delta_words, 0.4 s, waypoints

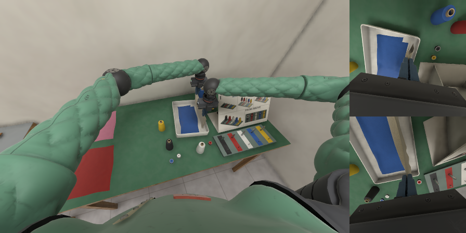R 187 574 493, 0 100 0, 99 0 11, 2. L 167 575 705, 0 100 0, 100 0 10, 2. Base. Head -8 50. Camera 745, 0 77 64, 100 0 0

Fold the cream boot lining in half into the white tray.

R left 1 down 2 open 2 L left 1 down 2 open 2 B500500500
